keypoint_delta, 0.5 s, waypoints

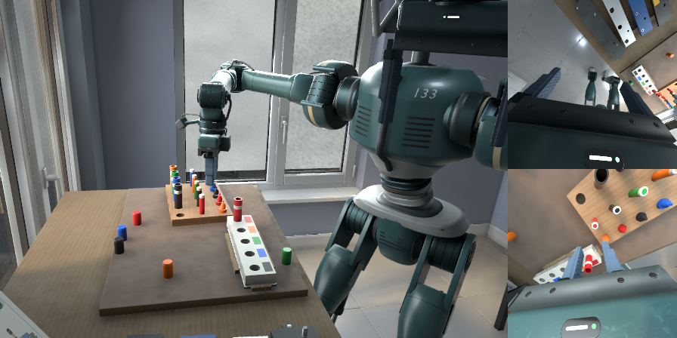R -93 361 935, -1 100 -1, 10 1 99, 35. L 206 86 417, 0 100 0, -71 0 70, 110. Base. Camera 509, 1 34 94, 100 -4 0

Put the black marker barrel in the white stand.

R408515545510500503490499503 L500500500
